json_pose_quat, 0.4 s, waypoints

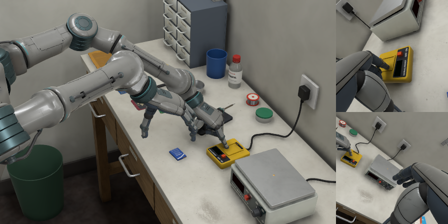R 542 0 320, 0 0 -100, 95 32 0, 93, tips 15 -10 122, 21 103 119, 4 105 123, -13 105 119, -28 101 98. L 671 313 27, 4 -1 -100, -91 42 -4, 65, tips 15 10 122, 16 -104 118, 6 -36 87, -9 -31 78, -18 -32 70. Camera 563 -1080 1148, -2 81 -58, 100 2 0
{"right": {"position": [0.542, 0.000, 0.320], "rotation": [0.000, -0.581, -0.814, 0.000], "gripper": 0.093, "thumb": [0.015, -0.010, 0.122], "index": [0.021, 0.103, 0.119], "middle": [0.004, 0.105, 0.123], "ring": [-0.013, 0.105, 0.119], "little": [-0.028, 0.101, 0.098]}, "left": {"position": [0.671, 0.313, 0.027], "rotation": [0.013, -0.537, 0.843, -0.017], "gripper": 0.065, "thumb": [0.015, 0.010, 0.122], "index": [0.016, -0.104, 0.118], "middle": [0.006, -0.036, 0.087], "ring": [-0.009, -0.031, 0.078], "little": [-0.018, -0.032, 0.070]}}

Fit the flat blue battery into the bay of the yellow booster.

{"right": {"position": [0.543, 0.000, 0.319]}, "left": {"position": [0.669, 0.315, 0.042], "rotation": [0.006, -0.539, 0.842, -0.012], "thumb": [0.016, 0.009, 0.122], "index": [0.016, -0.100, 0.119], "middle": [0.006, -0.037, 0.087]}}
